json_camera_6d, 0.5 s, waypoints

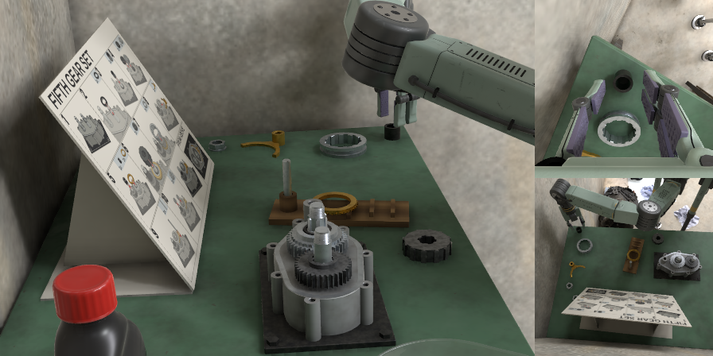R 227 -121 1474, 5 92 39, 52 31 -79, 49. Base. Camera 527, -5 -92 -39
{"arm": {"position": [0.227, -0.121, 1.474], "rotation": [0.850, -0.245, 0.467, 0.525, 0.310, -0.793], "gripper": 0.049}, "base": [0.000, 0.000, 0.000]}

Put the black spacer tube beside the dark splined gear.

{"arm": {"position": [0.227, -0.097, 1.484], "rotation": [0.850, -0.245, 0.467, 0.525, 0.310, -0.793], "gripper": 0.020}, "base": [0.000, 0.000, 0.000]}
